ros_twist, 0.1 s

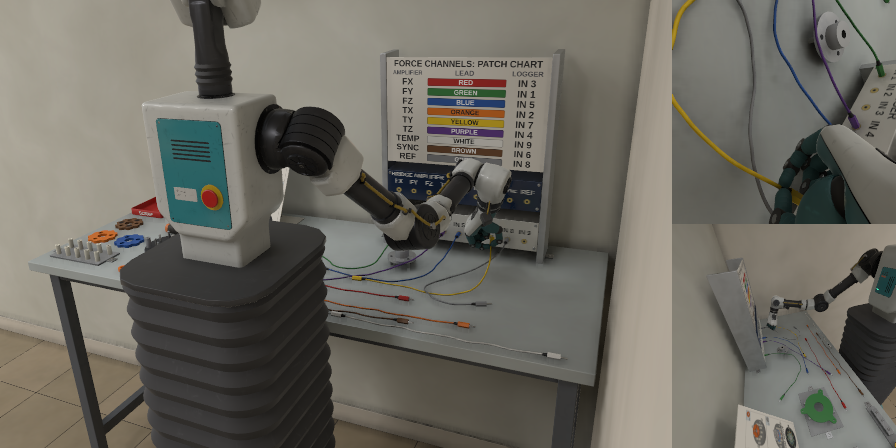R 588 -404 69, 39 -43 -82, 12 90 -42, 0, tips 17 37 106, 20 53 108, 6 44 65, -10 43 58, -22 41 53. Base. Camera -923 -680 736, 84 41 -36, 42 -91 -5

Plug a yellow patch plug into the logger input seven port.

twist: {linear: {x: 0.074, y: 0.024, z: -0.090}, angular: {x: -0.02, y: 0.03, z: 0.03}}
gripper: {position: 0.000}
thumb: {thumb_x: -0.002, thumb_y: 0.013, thumb_z: -0.007}
index: {index_x: 0.000, index_y: 0.000, index_z: 0.000}
middle: {middle_x: 0.000, middle_y: 0.000, middle_z: 0.000}
ring: {ring_x: 0.000, ring_y: 0.000, ring_z: 0.000}
little: {little_x: 0.000, little_y: 0.000, little_z: 0.000}
cmd_vel: {linear: {x: 0.000, y: 0.000}, angular: {z: 0.00}}
